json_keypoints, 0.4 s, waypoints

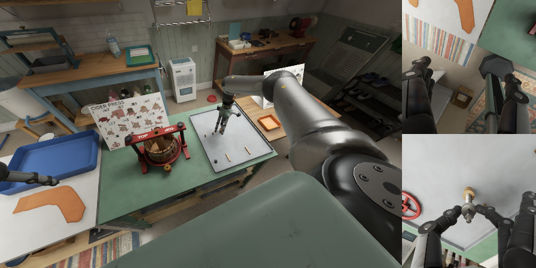R 645 -419 911, 0 0 -100, -68 74 0, 21, tips 0 -21 144, 23 94 137, 0 18 146, -23 92 138. L 406 388 1218, -6 20 -98, 24 -95 -21, 126, tips 0 76 145, 23 -74 147, 0 -74 147, -23 -74 147. Base. Head -24 52. Camera 140 -16 1594, 55 -26 -79, -41 -91 1
{"right": {"points": [644.8, -418.8, 1030.7, 659.3, -434.1, 910.8, 631.4, -403.7, 910.6], "thumb": [0.0, -21.0, 144.4], "index": [23.0, 93.7, 136.6], "middle": [0.0, 18.0, 146.0], "ring": [-23.0, 92.4, 137.5]}, "left": {"points": [412.9, 363.7, 1335.2, 423.3, 318.8, 1202.5, 388.8, 457.4, 1233.2], "thumb": [0.0, 75.7, 144.9], "index": [23.0, -74.1, 146.5], "middle": [0.0, -74.1, 146.5], "ring": [-23.0, -74.1, 146.5]}, "base": [0.0, 0.0, 0.000], "head": [-0.418, 0.907]}

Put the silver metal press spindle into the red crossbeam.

{"right": {"points": [644.7, -419.2, 1072.7, 654.2, -429.1, 952.7, 636.2, -409.4, 952.6], "thumb": [0.0, -4.3, 137.9], "index": [23.0, 82.3, 143.6], "middle": [0.0, -6.9, 135.1], "ring": [-23.0, 85.0, 142.5]}, "left": {"points": [412.2, 363.7, 1335.3, 422.6, 318.9, 1202.5, 388.1, 457.5, 1233.5]}}
